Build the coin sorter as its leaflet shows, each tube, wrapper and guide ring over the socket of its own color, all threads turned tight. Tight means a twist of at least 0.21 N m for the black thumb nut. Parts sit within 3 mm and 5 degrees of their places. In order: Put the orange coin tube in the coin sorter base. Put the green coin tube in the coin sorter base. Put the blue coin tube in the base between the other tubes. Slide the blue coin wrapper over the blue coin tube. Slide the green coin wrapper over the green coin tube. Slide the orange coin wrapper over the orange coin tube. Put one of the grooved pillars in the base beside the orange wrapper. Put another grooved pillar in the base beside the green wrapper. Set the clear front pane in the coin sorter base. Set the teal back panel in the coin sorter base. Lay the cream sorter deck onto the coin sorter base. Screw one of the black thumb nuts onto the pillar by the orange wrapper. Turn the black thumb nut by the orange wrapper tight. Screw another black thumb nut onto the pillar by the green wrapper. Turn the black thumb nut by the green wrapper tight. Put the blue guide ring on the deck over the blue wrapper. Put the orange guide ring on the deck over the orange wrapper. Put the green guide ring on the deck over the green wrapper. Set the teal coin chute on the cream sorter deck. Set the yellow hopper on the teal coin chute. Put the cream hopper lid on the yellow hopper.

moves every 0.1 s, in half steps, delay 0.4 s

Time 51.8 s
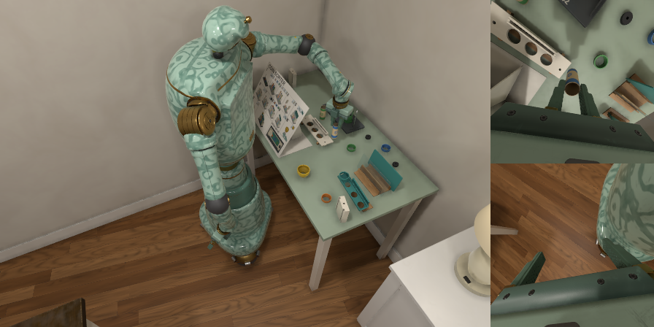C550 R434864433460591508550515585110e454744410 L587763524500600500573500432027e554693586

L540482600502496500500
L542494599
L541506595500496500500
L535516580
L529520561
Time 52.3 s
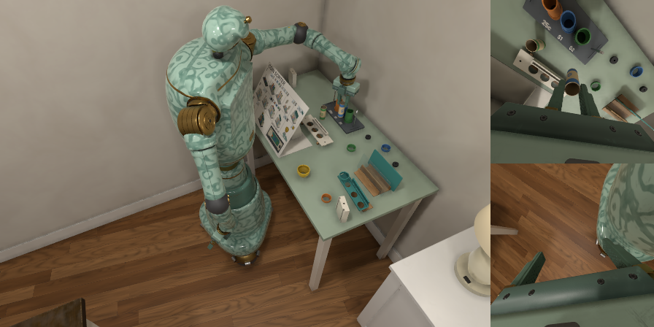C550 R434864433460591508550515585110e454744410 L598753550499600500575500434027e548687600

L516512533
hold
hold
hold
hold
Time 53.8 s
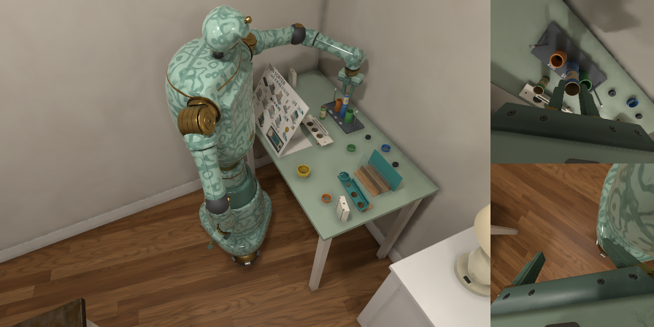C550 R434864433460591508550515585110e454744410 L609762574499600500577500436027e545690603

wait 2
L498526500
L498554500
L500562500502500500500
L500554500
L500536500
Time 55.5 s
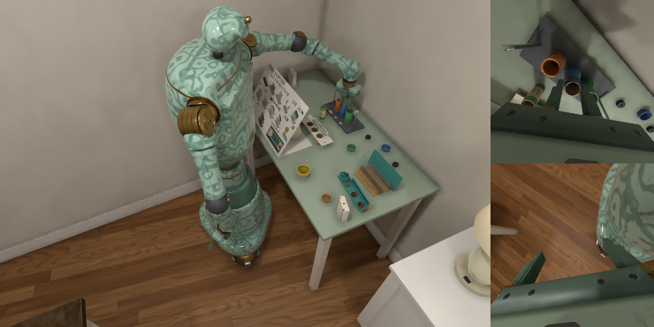C550 R434864433460591508550515585110e454744410 L609777574500600500577500436037e546697598

hold
L500482500
L498466500
L483466496500502500500
L463472490500504500512
L440478491500504500500
L422484493500506502500
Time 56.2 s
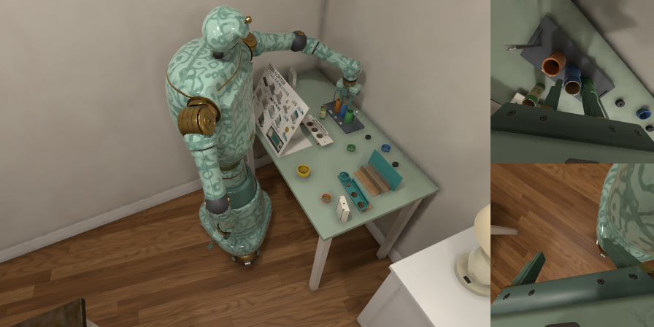C550 R434864433460591508550515585110e454744409 L609775574500600500577500436037e546697599

L416500499499508502500
L417514507498506500500
L432524508500506502500
L453526503500504502500
L476516502
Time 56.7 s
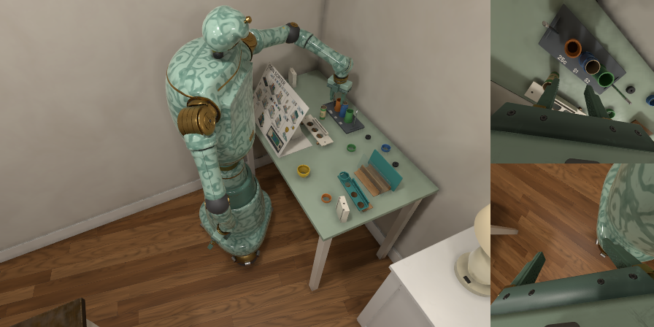C550 R434864433460591508550515585110e454744410 L595769572500600501574500433049e540691609

L492506500
hold
hold
L500514500e503498497
L500528502
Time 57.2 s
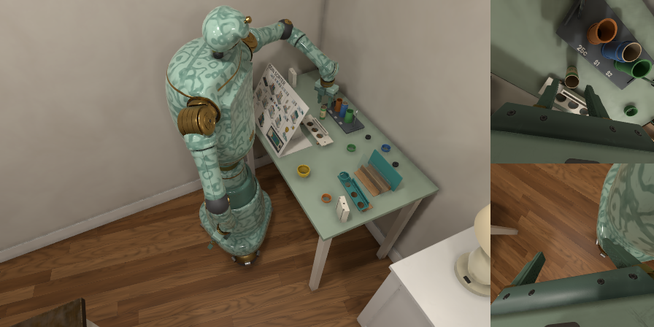C550 R434864433460591508550515585110e454744410 L582774573500600501572501430049e532690617

L500530502
L499528502
L498516500
hold
hold
L500498500500502502497
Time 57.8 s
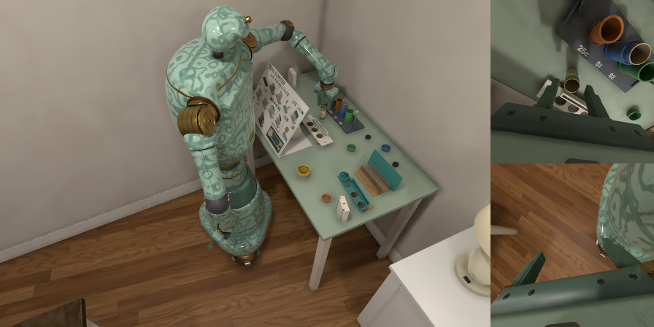C550 R434864433460591508550515585110e454744410 L582779574499600501572501430049e533692615

L500498500500502502496
hold
L500500500500500500497
hold
L500500500500500500497
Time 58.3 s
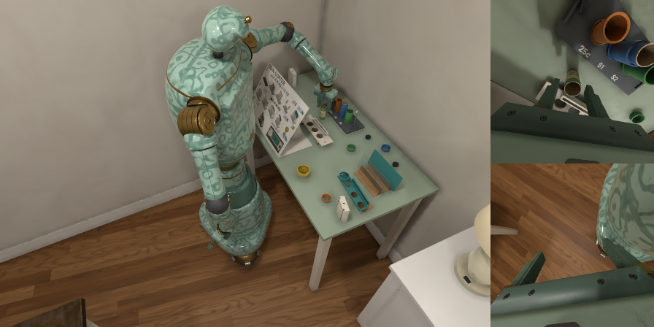C550 R434864433460591508550515585110e454744410 L581781574499600501571501430046e534692615

hold
L498498500500498498497
hold
L500500500500500500497
hold
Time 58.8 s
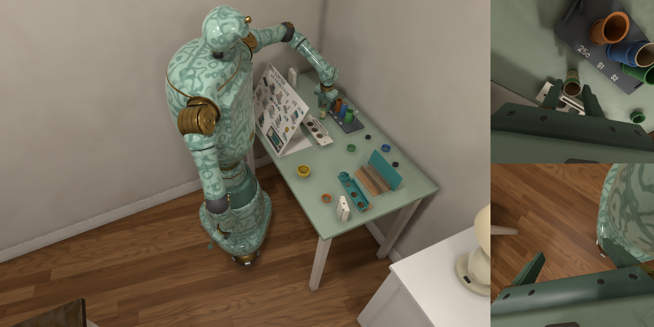C550 R434864433460591508550515585110e454744410 L582781574499600501571502430039e534693614

L500500500500500500497
hold
L498498500500500500497
hold
hold
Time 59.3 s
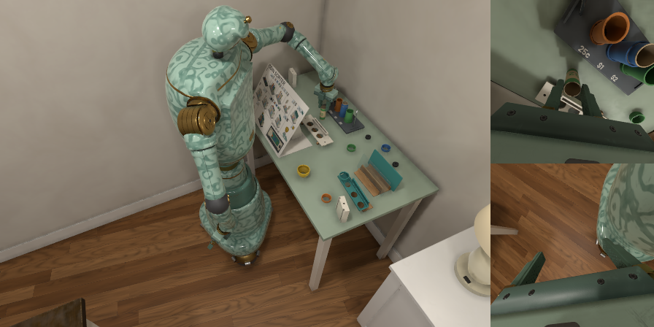C550 R434864433460591508550515585110e454744410 L582781574499600501572501430033e534693615

hold
hold
L500494500
L500484498
L505462495
L512440489500498500500
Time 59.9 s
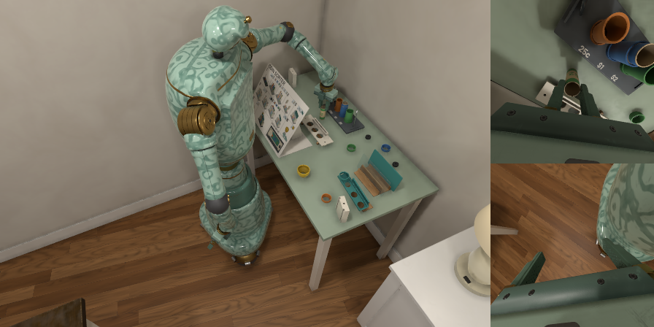C550 R434864433460591508550515585110e454744410 L581781574499600501572501430028e534692615

L525422476498496500500
L539416464500494500500
L555422456500494500500
L570434455500494500500
L582456462
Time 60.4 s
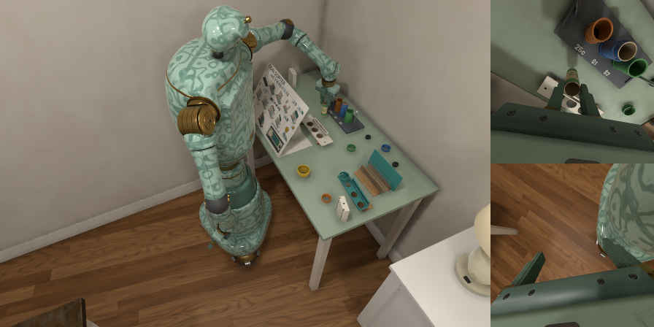C550 R434864433460591508550515585110e454744410 L583771572499600501572501431028e534690616

L591476475500496500500
L583498495500496500500
L562512512
L534510513501498498500
hold
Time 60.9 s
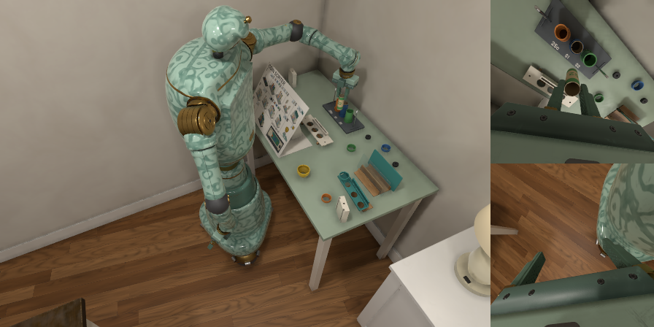C550 R434864433460591508550515585110e454744410 L602754561499600500575501434028e544687606

L500502502
hold
hold
L500510502
L501520504
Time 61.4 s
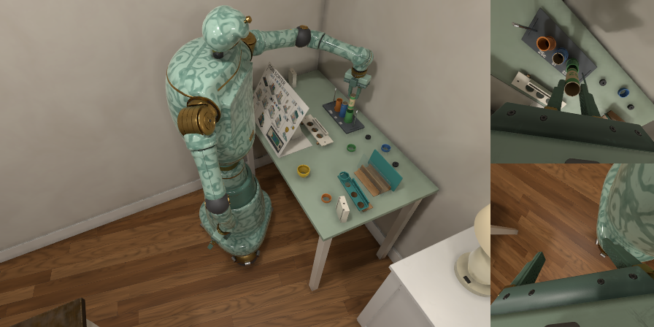C550 R434864433460591508550515585110e454744410 L613755562499600500577501436028e551689595

L502522501
L500520500
L500516500
L500512500
L498510500
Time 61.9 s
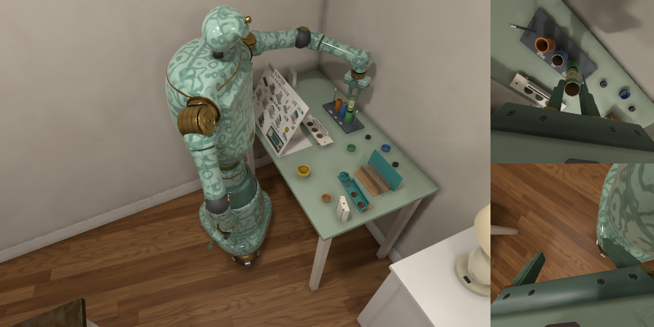C550 R434864433460591508550515585110e454744410 L613758563499600500577501436028e551690595

L498508500
L500504502
L500502500
hold
hold
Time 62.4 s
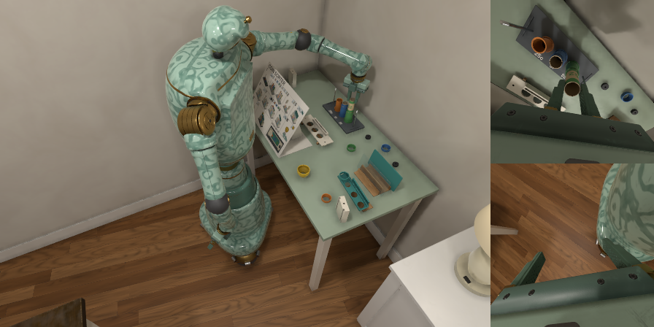C550 R434864433460591508550515585110e454744410 L613762562499600500577501436028e551692593

L498524500
L498552500
L500560500
L500554500
L498538500
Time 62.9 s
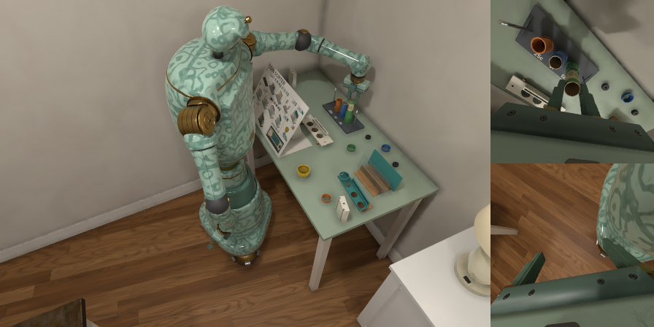C550 R434864433460591508550515585110e454744410 L614763562499600500577501436028e551692593

L498518500500500498500
L500506500
hold
hold
L500502500500500500510
